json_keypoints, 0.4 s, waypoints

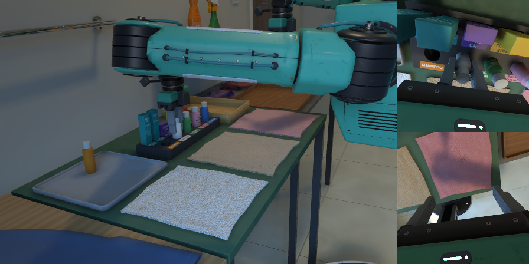R 431 -256 989, 0 0 -100, 0 -100 0, 110. L 617 105 813, 0 0 -100, 11 -99 0, 28. Base. Camera -68 942 1173, 55 -77 -33, -82 -57 -6
{"right": {"points": [430.9, -256.4, 1108.7, 430.7, -191.3, 988.8, 430.7, -321.3, 988.7]}, "left": {"points": [616.9, 104.3, 932.8, 619.2, 80.9, 812.7, 614.0, 128.6, 812.9]}, "base": [0.0, 0.0, 0.000]}

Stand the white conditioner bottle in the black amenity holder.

{"right": {"points": [431.0, -255.8, 1108.7, 430.8, -190.8, 988.7, 430.8, -320.8, 988.7]}, "left": {"points": [616.5, 104.8, 931.6, 619.8, 73.7, 811.5, 613.1, 136.3, 811.7]}, "base": [0.3, -0.7, 0.000]}
